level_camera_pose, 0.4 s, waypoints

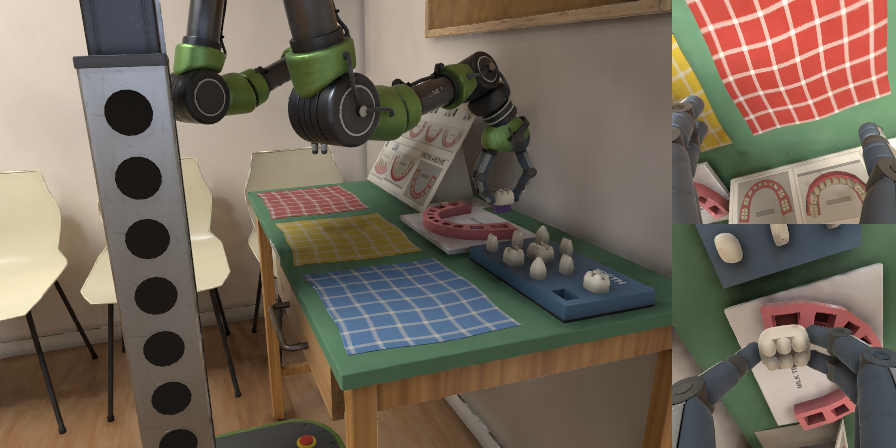R 318 265 1000, 0 100 0, -100 0 -9, 34, tips 0 -26 145, 12 26 147, -12 25 145. L -37 207 1358, 0 100 0, 15 0 99, 126, tips 0 75 145, 12 -74 147, -12 -74 147. Base. Camera 1147, -1 30 95, 100 4 0
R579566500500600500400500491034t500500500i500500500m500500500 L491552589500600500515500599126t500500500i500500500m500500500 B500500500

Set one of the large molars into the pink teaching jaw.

R579570500500600500400500493019t500516495i500477492m500492498
